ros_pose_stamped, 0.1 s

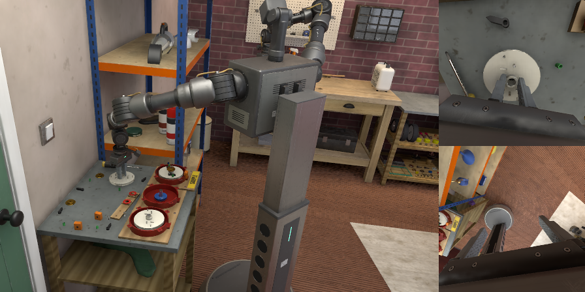R 411 -343 452, 0 0 -100, 0 -100 0, 110. L 510 465 26, 0 0 -100, -47 88 0, 25. Base. Camera -910 1109 949, 67 -60 -44, -63 -77 7
right_pose: {position: {x: 0.4109, y: -0.3428, z: 0.4520}, orientation: {x: -1.000, y: 0.000, z: 0.000, w: 0.000}}
right_gripper: {position: 0.1100}
left_pose: {position: {x: 0.5105, y: 0.4652, z: 0.0262}, orientation: {x: -0.240, y: 0.971, z: 0.001, w: 0.001}}
left_gripper: {position: 0.0249}
base: {forward: 0.0000, left: 0.0000, turn_left: 0.000}

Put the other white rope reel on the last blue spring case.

left_pose: {position: {x: 0.5101, y: 0.4650, z: 0.0276}, orientation: {x: -0.240, y: 0.971, z: 0.000, w: 0.001}}
left_gripper: {position: 0.0182}
base: {forward: -0.0001, left: 0.0000, turn_left: 0.000}
